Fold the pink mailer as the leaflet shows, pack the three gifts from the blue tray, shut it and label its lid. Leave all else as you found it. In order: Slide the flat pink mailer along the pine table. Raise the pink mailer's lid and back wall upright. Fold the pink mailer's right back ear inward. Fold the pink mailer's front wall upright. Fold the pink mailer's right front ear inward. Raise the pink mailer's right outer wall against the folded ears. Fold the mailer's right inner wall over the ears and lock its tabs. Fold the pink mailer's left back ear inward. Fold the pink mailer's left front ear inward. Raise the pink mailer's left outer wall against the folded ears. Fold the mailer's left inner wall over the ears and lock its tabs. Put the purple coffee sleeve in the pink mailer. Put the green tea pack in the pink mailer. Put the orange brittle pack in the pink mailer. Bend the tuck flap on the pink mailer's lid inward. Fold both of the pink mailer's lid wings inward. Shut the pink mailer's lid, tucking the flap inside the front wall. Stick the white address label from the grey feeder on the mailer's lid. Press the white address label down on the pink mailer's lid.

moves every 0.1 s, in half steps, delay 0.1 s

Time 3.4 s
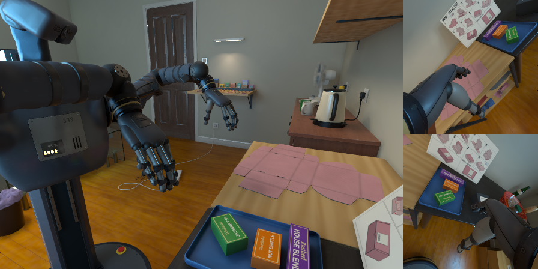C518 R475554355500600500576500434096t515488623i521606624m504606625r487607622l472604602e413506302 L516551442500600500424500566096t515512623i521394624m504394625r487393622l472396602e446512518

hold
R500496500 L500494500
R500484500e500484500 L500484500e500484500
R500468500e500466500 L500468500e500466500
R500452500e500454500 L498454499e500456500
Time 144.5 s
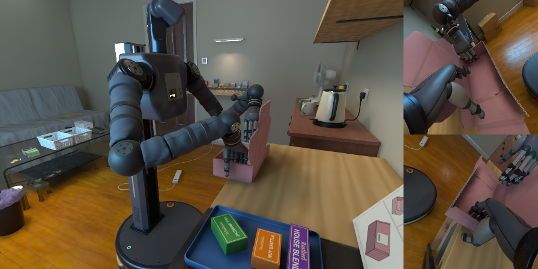C518 R527590427495599490545511588060t516509625i521587626m505581626r488582622l472588610e452555375 L554574476501600491530508595096t515513623i521394624m504393625r488393621l472397603e531573556

R504440505517500491500i500505499r500510500 L563500592495492502500
R511472513 L570500596493492501500
R519488520 L567502593494494499500e491484552
R525492525 L552502570497496498500e495488534
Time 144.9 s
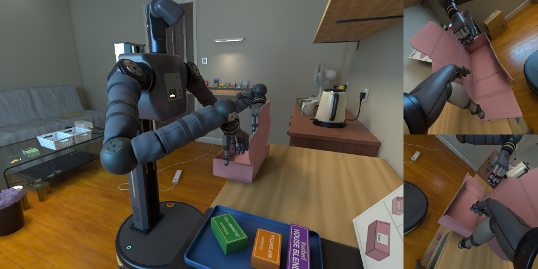C518 R528576428502600503546496588087t515495625i521598625m504598626r488599622l472599605e450552373 L567573495501599487524513596096t515513623i521394624m504393625r488393621l472397603e529571570

R530494528 L526500535
R527496526
R515498515
hold
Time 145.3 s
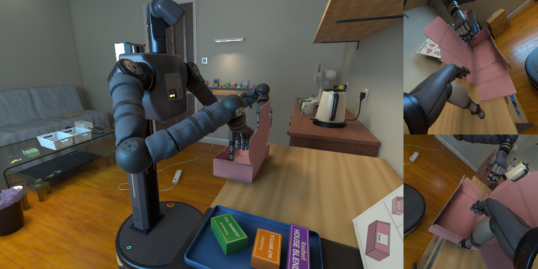C518 R534575434502600503546496588088t514495625i521599625m504598626r488599622l472599605e458553376 L574573504502599485522514596096t515513623i521394624m504393625r488393621l472397603e528569575

hold
hold
hold
hold
hold
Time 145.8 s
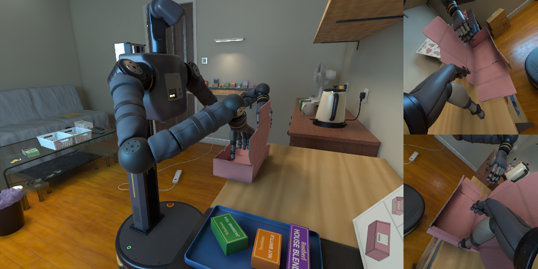C518 R534575434502600503547496588088t514495625i521599625m504598626r488599622l472599605e459553376 L574573504502599485523514596096t515513623i521394624m504393625r488393621l472397603e528569575

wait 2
Lt501499501i500499500
Lt524485503i501491496m500495500r500499500
Lt552455494i503480489m500483496r499490497l498496498
Lt557426475i504473483m500471490r498480491l495491494
Lt527412456i504476482m500464481r496476487l491485487
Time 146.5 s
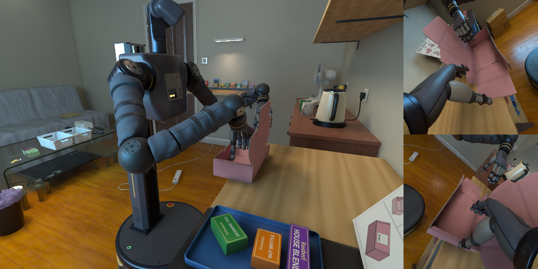C518 R534575434502600503547496588088t514495625i521599625m504598626r488599622l472599605e459553376 L574573504502599485523514596089t556485623i523380617m504381623r487387620l471394601e528569575

Lt489426458m500476486r496475482l491485486
Lm500488490r497485488l494492491
Li501495495m500493493r499490491l497497496
Lt491495498i501495494r499495495l498498497
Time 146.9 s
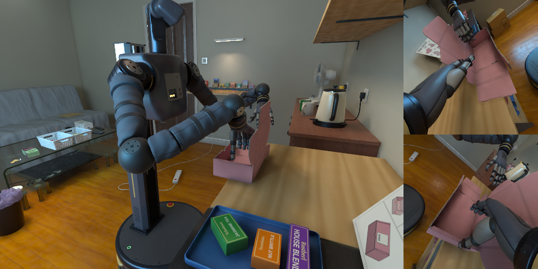C518 R534575434502600503547496588088t514495625i521599625m504598626r488599622l472599605e459553376 L574573504502599485523514596028t561399576i526361602m504351606r483359601l461379588e528569575

R502502505 L506512510t496498500r500497497
R507504520499502502500 L522550538497498501500t498499500i500500499
R513508530 L538582563495498502500i500501500
R513518530498502499500 L544592564494498499500i500501500
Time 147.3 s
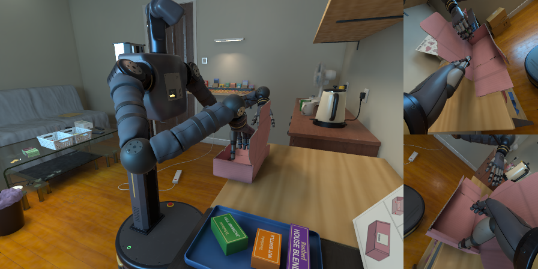C518 R535576437501600503547497588088t514495625i521599625m504598626r488599622l472599605e460554377 L577580509502599484522515596028t555396575i527359601m504346602r483355597l460377585e526569577

R508538523 L546580544497500494500i500496495
R502574513500500500500 L549556507500502491500t501500500
R500594504 L558534470502506488500
R499582502 L575518439506512485500t499500500
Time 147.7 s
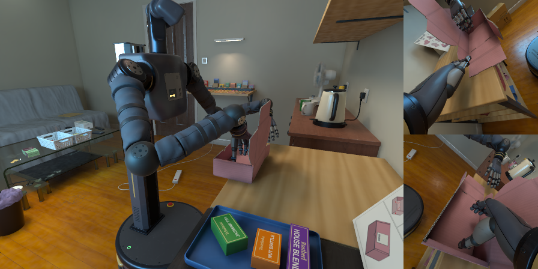C518 R537587441501600502548498588088t515495625i521599625m504598626r488599622l472599605e461558380 L587595515506598482523517596029t556396575i526359601m504346602r483355598l460377585e523570578

R499556502 L573510422507516483500t497499500i500501500
R500536500 L529512415505516487500t499500500
R498524499 L481516427503516490500t499499500i501497496
Rt500502500m499501500 L466512467501516494500t501500500
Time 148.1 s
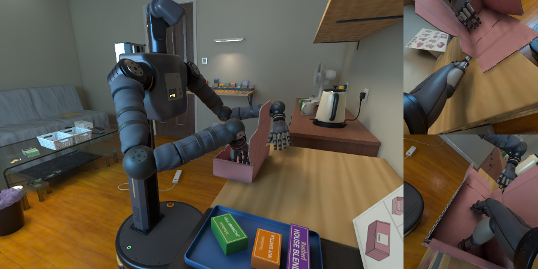C518 R537596442502600502548498588090t515493624i521599625m505597625r488599622l472599605e458562383 L597599499513598484535510593027t555396575i526362604m504346602r483355598l460377585e535567564

Rm499502500 L467504509500518496500
R497524496t501503500 L461500538497520496500i500496495e474510534
Rt501503501 L450498541496522495500
Rt501504501 L444502519493524496500t501500500i501496495
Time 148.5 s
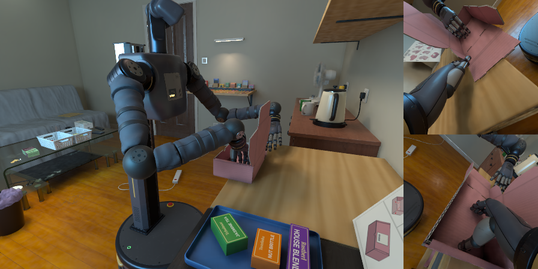C518 R537596442502600501548498588090t515492623i521599625m504597624r488599622l472599605e458562383 L589599502515597482548509587028t555396575i525360601m504346602r483355597l460377585e532570566

Rt501505501m499503501 L445504488490526497500i502496494
Rt501505501 L452504455486526492500t501500500i502496494
Rt501506502 L457506437485522485500t499499500i500500499
L455512433484512480500m502499499
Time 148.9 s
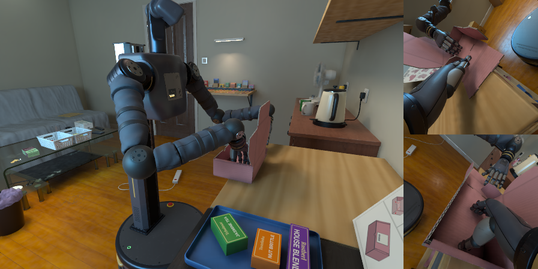C518 R537596442502600501548498588090t514493624i521599625m504598625r488599622l472599605e458562383 L578599497517594471564512576029t557397575i527358599m503347603r483355597l460377585e526573570

Rt501506502m499503502 L457520434484502480500i500501500
Rt501506501 L478518433485498478500i500496495r500499499
Rm500504501 L500510438487498479500
Rt502507501m500504501 L507506463r499500500
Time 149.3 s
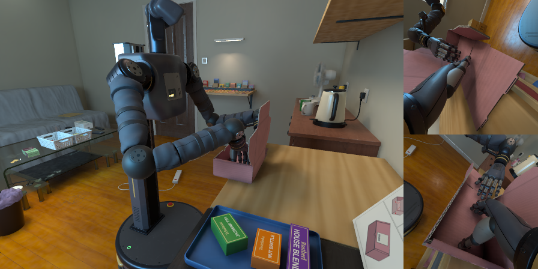C518 R537596442502600502548498588089t514494624i521599625m504598626r488599622l472599605e458562383 L571602483531586460567509573028t555396574i526360602m505346602r483354597l460377585e518578567

hold
L504502500500500500500i501499498
Li501497496
Li501498497
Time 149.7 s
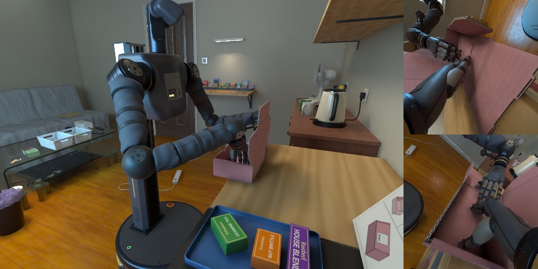C518 R537596441502600502548498588089t515494624i521599625m504598626r488599622l472599605e458562383 L572602480534584458568509573028t555396574i526359601m505346602r482355597l460377585e517580565

Rt502507501m499504500 L504502497
Li501497496
L498504508502498505500l499501501
L481510542506492522500i501497495
Rt502508502 L479514571511486538500e483496534
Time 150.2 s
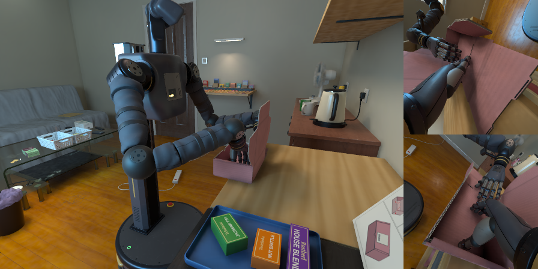C518 R537596441502600501548498588089t515494624i521599625m504599625r488599622l472599605e458562383 L571603482532586459567511574028t555396574i527359600m505346602r482355597l460377585e517580565

L514514574511482545500i500497496
L543510567506480547500
L536496575501474544500m499500500
L509486586496468539500l501500499
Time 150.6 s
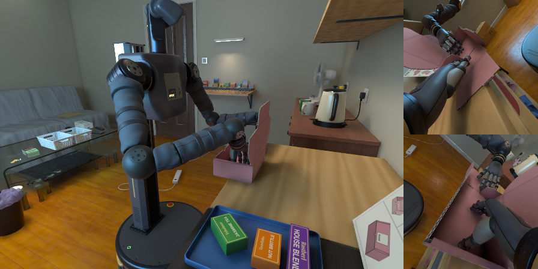C518 R537596441502600501548498588089t515495625i521599625m504599625r488599622l472599605e458562383 L573605498507594466550526583028t555396574i526359600m505346602r482355597l460378586e518577570

L483486587491466532500
Rm498503501 L465494583487466523500
L439508585487470515500l500499500e390508553
L416516581487476511500
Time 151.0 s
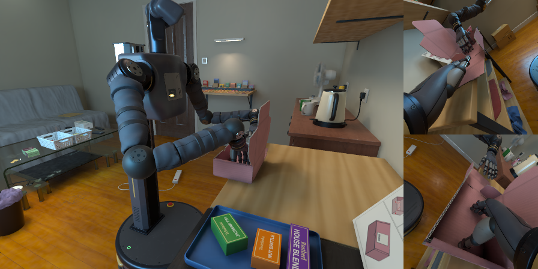C518 R537596441502600501547498588089t515495625i521599625m504599625r488599622l472599605e458562383 L567602517497591459521541589028t555396574i526359600m504346602r482355597l460378585e507577581

L397520569488480505500
L390520549490484501500
Rt502509501 L391518519493486501500
L406516488497490498500
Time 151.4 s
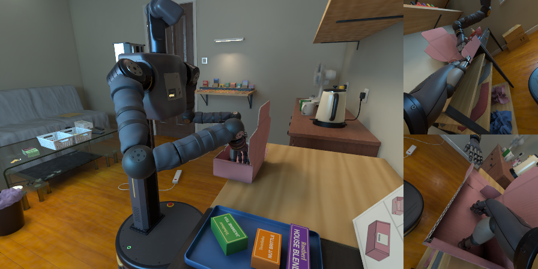C518 R537596441502600501547498588089t515494624i521599625m504598625r488599622l472599605e458562383 L545606529501587451507549587028t555396574i526359600m504346602r482355597l460377585e477576588

Rm499504500 L438518456502498497500
L479516440506508497500
L533506457508514498500
L574496475508516498500e599522496
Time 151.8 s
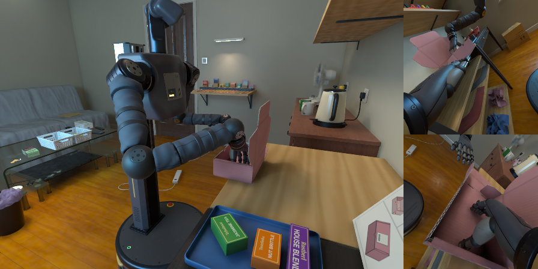C518 R537596441502600501547498588089t515495624i521599625m504599625r488599622l472599605e458562383 L534609521503588453509547588029t555396574i526359600m504346602r482355597l460377585e462576585

L587490468508516498500r500499499
L578490450509514500500
Rm499503501 L562492434509512505500
L544494426509510509500r499501501
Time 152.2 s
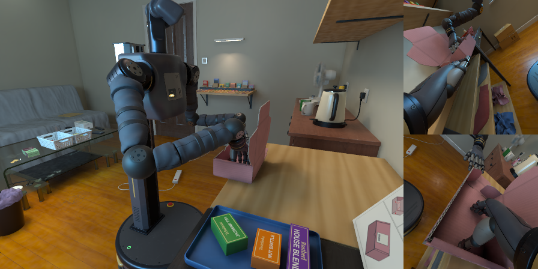C518 R537596441502600501548498588089t515495624i521599625m504599625r488599622l472599605e458562383 L550607513499591458519541589028t555396574i526359600m504346602r483354596l460377585e485580583

L518496423508508511500r500500499
Rm499502501 L491498426507506513500
L462500437507504513500r500501500
L451500452507502513500r500501501
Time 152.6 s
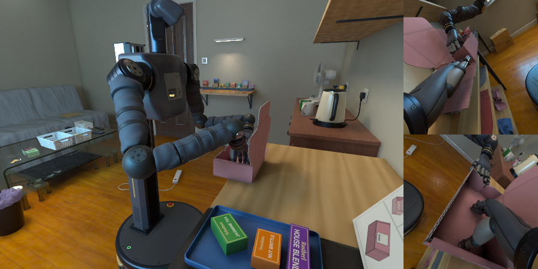C518 R537596441502600501547498588089t515495624i521599625m504599625r488599622l472599605e458562383 L552606498488592463521538590028t555396574i526359600m504346602r482354596l460377585e499582575

Rt502510502 L466500474i501498497e485510487
hold
hold
Li502497496
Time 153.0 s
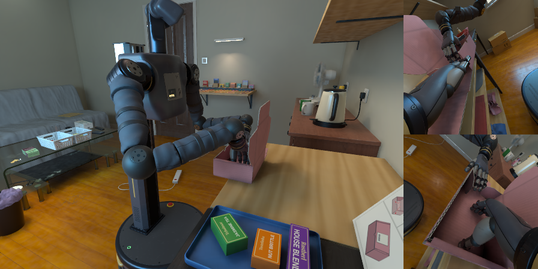C518 R537596441502600501547498588089t515495624i521599625m504599625r488599622l472599605e458562383 L545606493484592465520537591028t555396574i526359600m504346602r482355597l460377585e497584572

Li502497495
Li502496495
Li502496494
L507504504497498501500i502496494
L524504523492492498500i502497494
L535506545487486495500i502496493
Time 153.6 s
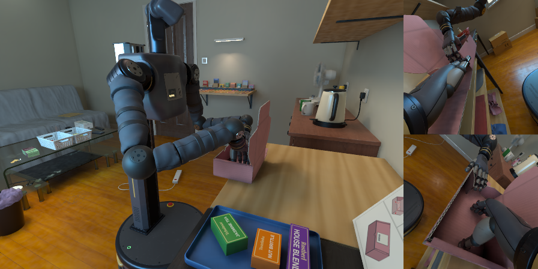C518 R537596441502600501547498588089t515495624i521599625m504599625r488599622l472599605e458562383 L546606494485592464519539590029t555396574i527357598m504346602r482355597l460377585e496584572

L525510567484482496500i502496492
L494512579485482498500i501496494
L452506581488476500500i499500500
L420510577490470501500i498503504e348478525
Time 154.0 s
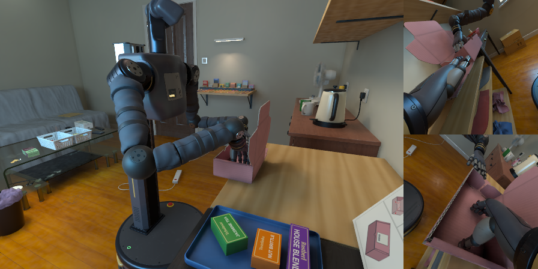C518 R537596441502600501547498588089t515495624i521599625m504599625r488599622l472599605e458562383 L548607509493588452508548587031t555396574i528353592m504346602r482355597l460377585e487582579

L407534567486466504500
L418548553485468506500
L453536526
L487514507499494502500
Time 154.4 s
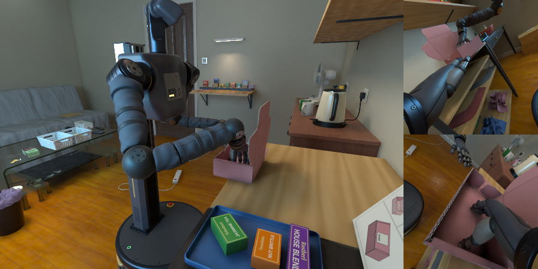C518 R537596441502600501547498588089t515495624i521599625m504599625r488599622l472599605e458562383 L530613521503582444487556582029t555396574i526357596m504346602r482355597l460377585e455577580

Rt503510501m499501500 L504504497502500501500
hold
L503510495499498502500
Rt503510502m499501501 L506536490497488505500e499498502
